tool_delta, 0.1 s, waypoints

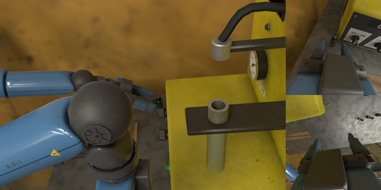R -79 474 273, 0 100 0, -2 0 -100, 94. L -56 679 776, 86 51 8, 9 0 -100, 55. Camera 738, -7 64 76, 99 12 0

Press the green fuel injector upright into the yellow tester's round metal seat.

R500500500 L507500523500499500500
